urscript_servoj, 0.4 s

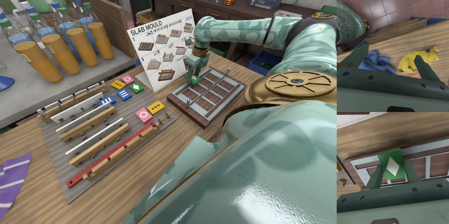R joints 75 92 -76 102 118 -92 42, 390 -521 904, 4 5 -100, -8 -100 -5, 48. L joints 82 128 -72 117 135 -106 -10, 204 578 1012, 1 0 -100, 58 82 1, 110. Torso joints 286. Base. Head -48 54. Camera 136 -54 1311, 39 -44 -81, -74 -67 0
servoj([1.3157, 1.6054, -1.3294, 1.7874, 2.0622, -1.6064, 0.7408]) # right
rq_move(144) # right
servoj([1.4341, 2.2258, -1.2635, 2.0465, 2.3554, -1.8574, -0.1771]) # left
rq_move(0) # left
set_torso([0.286])
set_base([0.000, 0.000, 0.0000])
set_head([-0.8365, 0.9434])

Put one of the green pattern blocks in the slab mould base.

servoj([1.2678, 1.7242, -1.3610, 1.5649, 2.1561, -1.5205, 0.3424]) # right
rq_move(172) # right
servoj([1.4334, 2.2253, -1.2631, 2.0467, 2.3548, -1.8576, -0.1763]) # left
